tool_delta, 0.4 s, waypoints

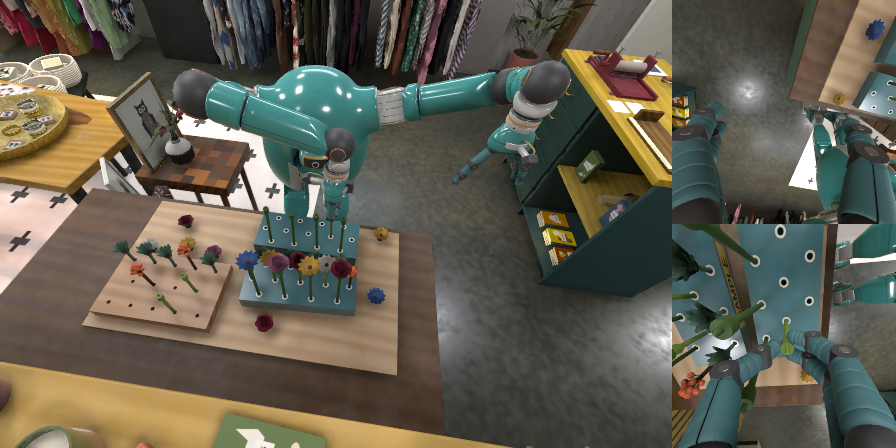R 21 657 540, -2 100 -1, 16 1 99, 4, tips 0 -10 145, 12 11 146, -12 9 147. L 388 499 537, 0 100 0, -100 0 -7, 126, tips 0 75 145, 12 -74 147, -12 -74 147. Base. Camera 823, 4 79 61, 100 -5 0

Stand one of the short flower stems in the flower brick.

R499501525499499500504t500498500i500502500m500502500 L500500500 B500500500
